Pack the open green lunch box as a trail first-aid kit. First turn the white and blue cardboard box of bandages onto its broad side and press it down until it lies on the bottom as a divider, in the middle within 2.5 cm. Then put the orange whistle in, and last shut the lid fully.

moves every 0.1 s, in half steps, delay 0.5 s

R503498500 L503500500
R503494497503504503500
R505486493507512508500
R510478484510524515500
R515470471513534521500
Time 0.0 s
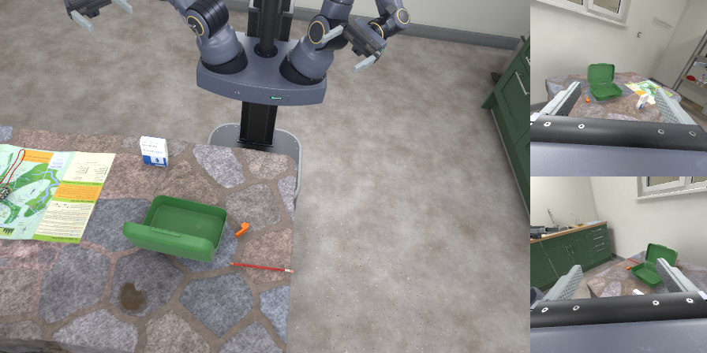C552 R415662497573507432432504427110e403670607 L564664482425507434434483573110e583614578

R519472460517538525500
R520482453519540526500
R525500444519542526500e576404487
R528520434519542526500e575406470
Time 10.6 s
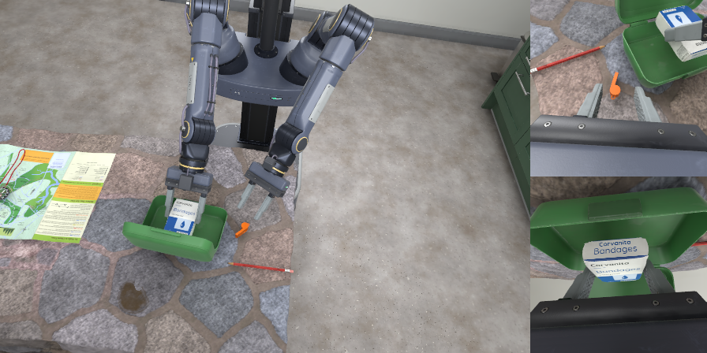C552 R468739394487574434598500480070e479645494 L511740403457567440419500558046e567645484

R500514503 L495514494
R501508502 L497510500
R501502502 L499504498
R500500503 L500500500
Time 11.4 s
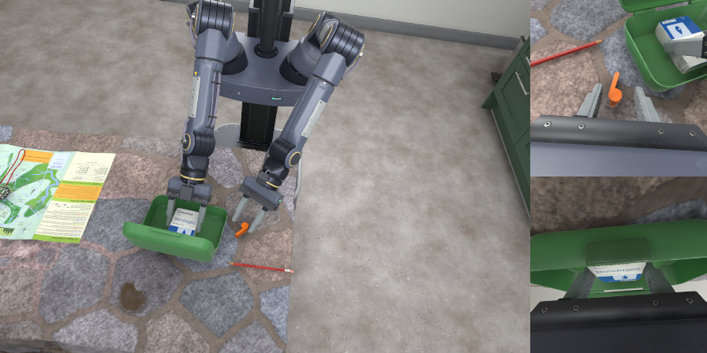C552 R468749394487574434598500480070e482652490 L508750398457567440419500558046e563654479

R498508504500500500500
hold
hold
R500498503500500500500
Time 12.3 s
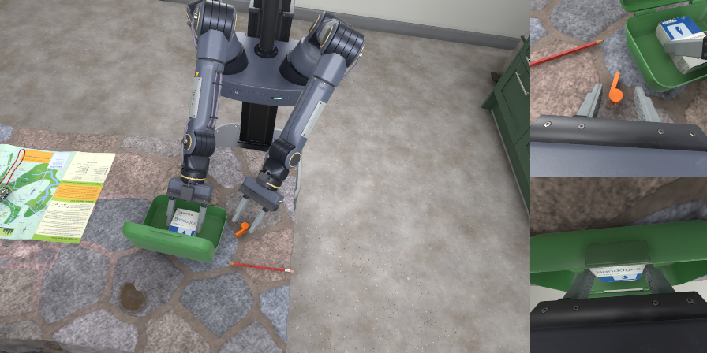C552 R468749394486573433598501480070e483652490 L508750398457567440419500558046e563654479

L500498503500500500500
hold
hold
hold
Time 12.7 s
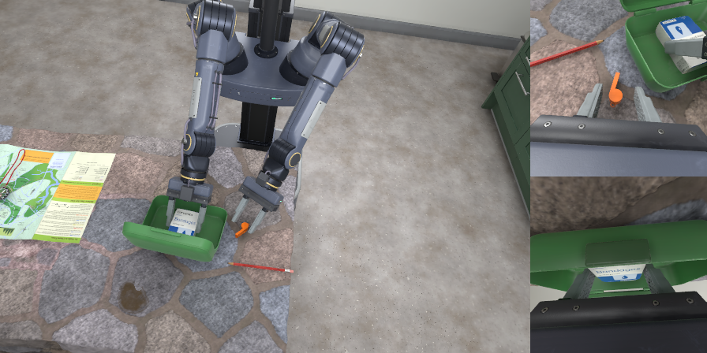C552 R468749394486573433598501480070e483652490 L508750398456567440419500558046e563654479

hold
hold
hold
L498498501500500500490
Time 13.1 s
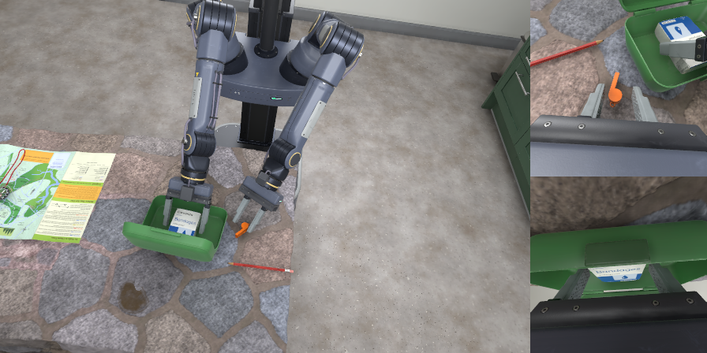C552 R468749394486573433598501480088e483652490 L508750398456567440419500558025e563654479

hold
hold
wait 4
R501482507499502496500
R502460511498506491500
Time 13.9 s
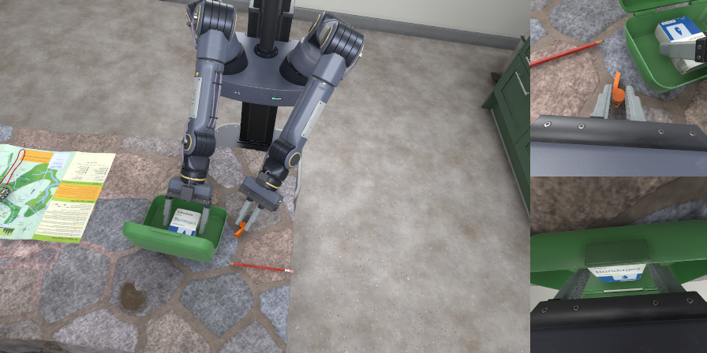C552 R468749394486573433598501480088e483652490 L508750398456567440419500558019e563654479

R500430518494514484500
R494410521492524475500 L501496502
R479408515486534459500 L500482503
R464420510481544448500 L496464501500496500500
R450440503482548442500 L486440499500492500500
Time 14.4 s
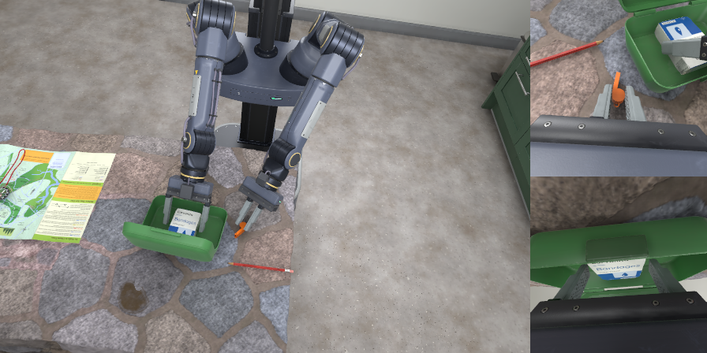C552 R468746395487573433598498479088e482651491 L508750398456567440419500558018e563654479

R446456496483546438500 L478424496500486500500
R440470491484546435500 L457430490499476498500
R438478490485544434500 L437448485500466497500
R437482488487544432500 L426474482500458500500e356516545
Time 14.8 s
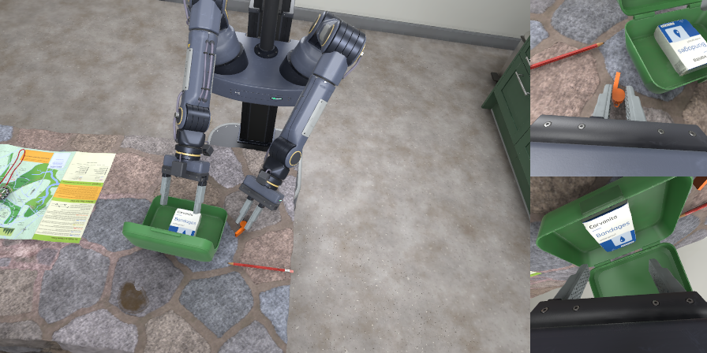C552 R465728398490570429588473460088e478638499 L508747398457567440419500558018e564653480

R440484488487542432500 L428500483499458498500e374546529
R441486487488540431500 L444530487497468500500e405560513
R439484487490538430500 L466548495497482500500e436560502
R441484487491536428500 L486546499498492501500
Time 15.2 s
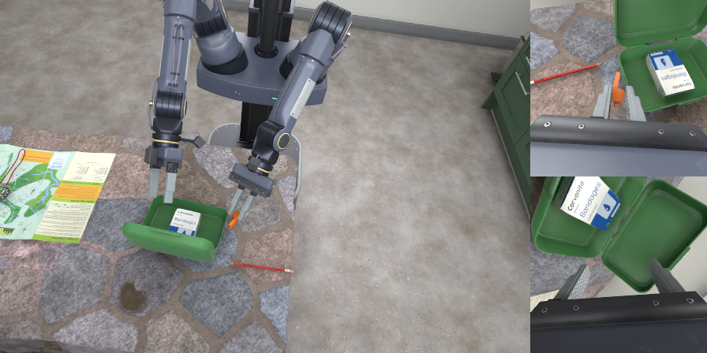C552 R453720397495564423546433442088e462634504 L501734396466567434411500546018e554645487

R443484489493534427500 L496528501
R441484490494532426500 L500512503500500500500
R440484488495532427500
R440486488499530425500
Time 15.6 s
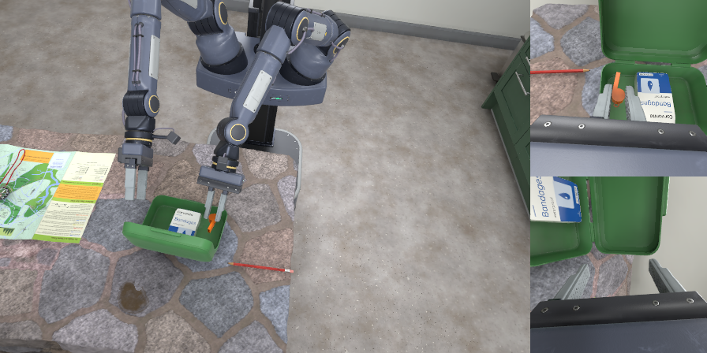C552 R439717394502557418487419443088e441638507 L487736393484567427402500522018e529651494

R443486489499528425500
R450486491501524433500
R459488493503520442500e480534499 L501498502
R472490495502514459500e487526498
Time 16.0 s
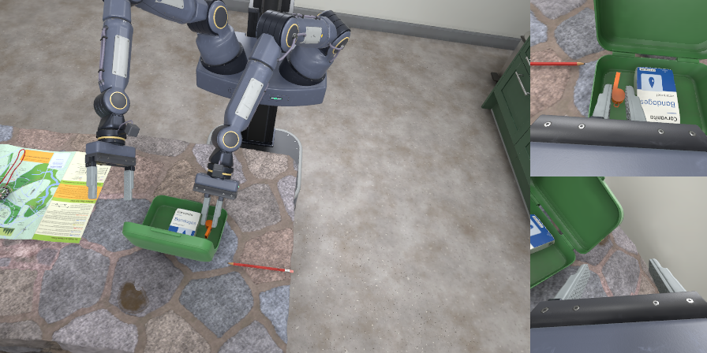C552 R424714391510549413427444460088e418650513 L485741393485567427402500520018e523658494

R483496499500508476500
R494496500
hold
hold
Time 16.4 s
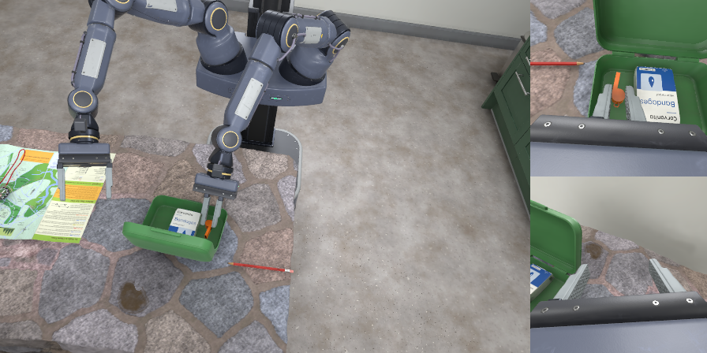C552 R414711389516543411404484475088e412657514 L485741393485567427402500520018e523658494

R503498503
R503498503500500500500
hold
L501502502
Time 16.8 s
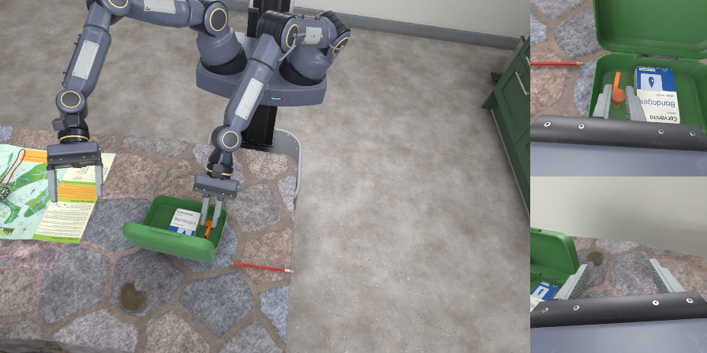C552 R410711388518540410402500480088e411660514 L485741393485567427402500520018e524658494

L503508500
L504514502
L504522502
L501524502
L501520502
L503514503
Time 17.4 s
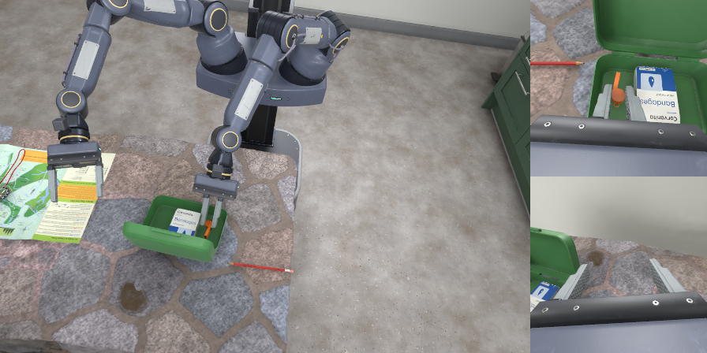C552 R410711388518541410402500480088e411660514 L485742393485567427402500520018e523658494

L503508503
L504504502
L503500500
hold
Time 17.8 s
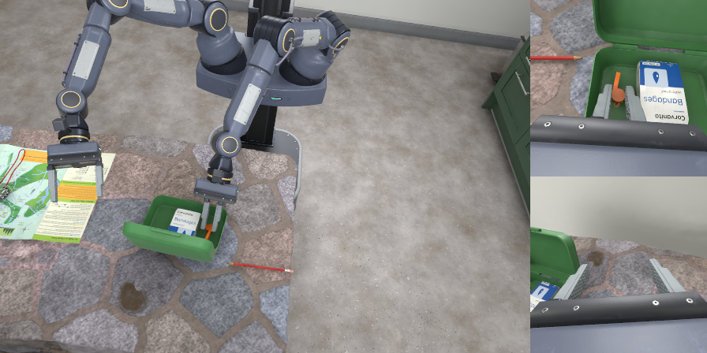C552 R410711388518541410402500480088e411660514 L485747393486567427402500520018e521662493

hold
hold
hold
L503500503
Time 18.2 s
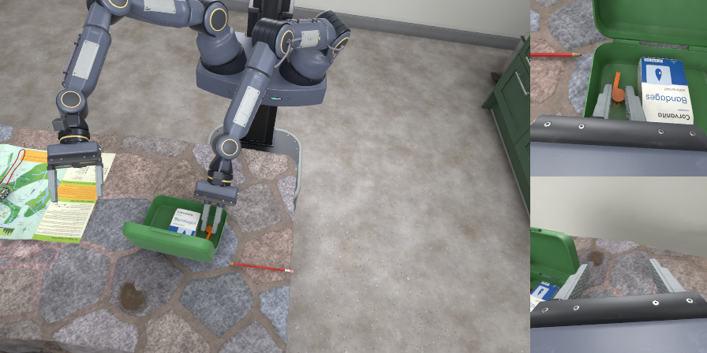C552 R410711388518541410402500480088e411660514 L486749392485567427402500520018e521663493

hold
hold
L503500503500498500510
L503500503500498500507
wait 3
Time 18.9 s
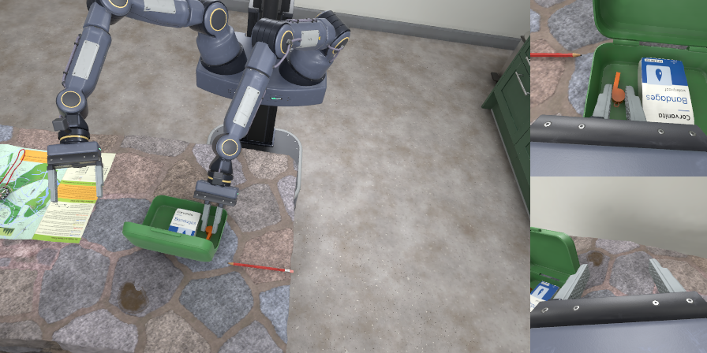C552 R410711388518541410402500480088e411660514 L486749392485566427402500520018e521663493

hold
R506498498 L501486502
R509502489 L501470502
R517508477 L507450505500502500500
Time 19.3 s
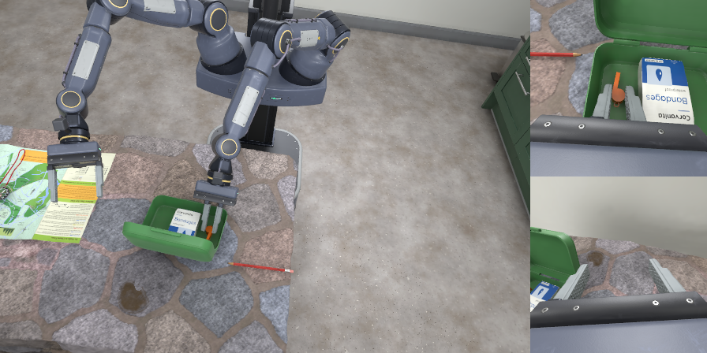C552 R410711388518541410402500480088e411660514 L486749393486566427402500519025e520663494

R524514463 L515428508500504500500
R529518454 L528416518500508500500
R528518452 L545426527500512500500
R528518452 L560438536500516500500
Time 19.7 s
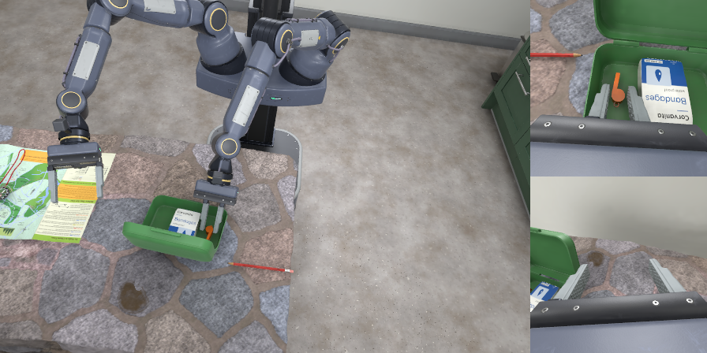C552 R410711387518541410402500480088e411660514 L486747393486567427402500519025e521663493

R528518450 L571450542500518500500
R525518452 L575462544500518500500
R523520454 L579462546500520500500
R520518459 L572466544501518502500
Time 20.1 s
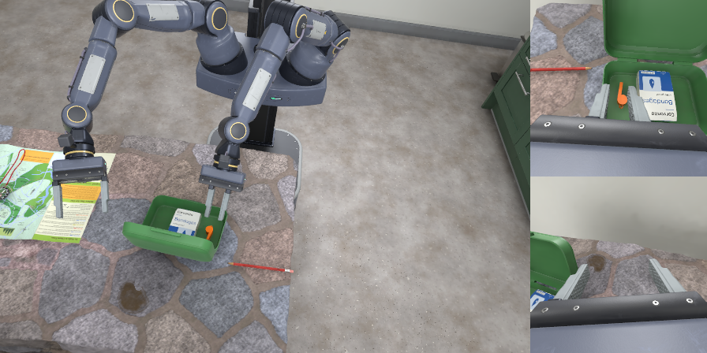C552 R415715379519541411402500480088e415665506 L490732395483567427403500523025e528650495

R517514464 L565470539501516502500
R512510474 L550476531500514500500
R510504487 L533486519500510500500
R506500495 L519492513
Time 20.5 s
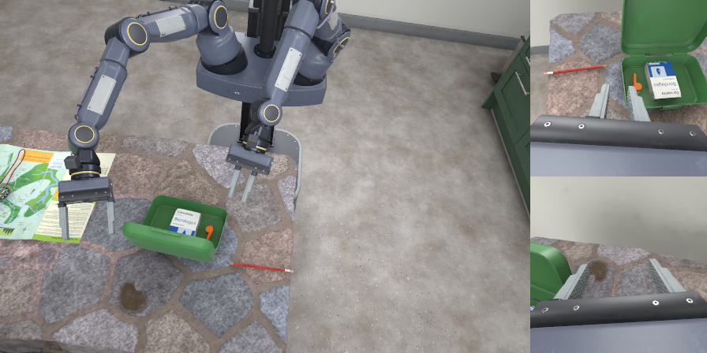C552 R420720367519541411402500480088e424674495 L505722404473566430407501536025e543635500

hold
hold
hold
hold
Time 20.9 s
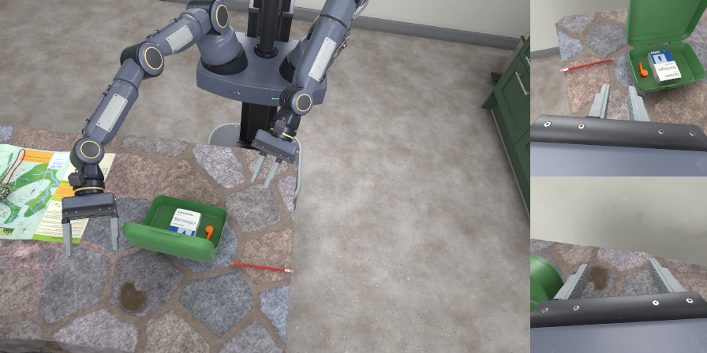C552 R423723360519541411402500480088e434685487 L517716411465566434411500546025e565627503

hold
hold
hold
R502496506
hold
